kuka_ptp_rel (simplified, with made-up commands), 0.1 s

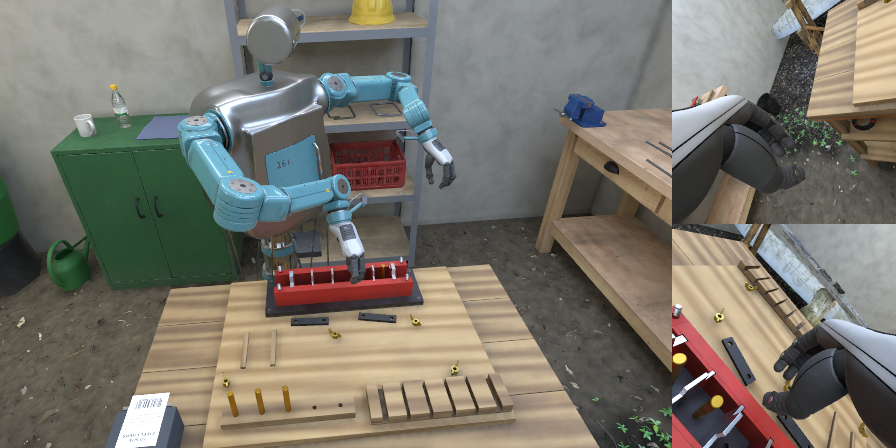R joints 88 24 -106 114 45 -97 125, 451 -114 988, 3 -1 -100, 86 -51 4, 27, tips 15 26 124, 21 68 125, 4 68 125. L joints 48 80 -51 131 52 -66 54, 421 331 1056, 0 0 -100, -100 0 0, 23, tips 15 -28 124, 22 -66 125, 5 -66 125. Torso joints 395. Base. Camera 1002 -763 1716, -57 60 -56, 74 67 -3

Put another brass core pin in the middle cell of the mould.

R: PTP_REL {A1 1.08, A2 4.33, A3 -0.90, A4 0.93, A5 -0.97, A6 3.16, A7 -2.89}
R: GRIP(27.0)
L: PTP_REL {A1 0.12, A2 0.00, A3 0.08, A4 0.05, A5 0.13, A6 -0.14, A7 -0.03}
L: GRIP(23.7)
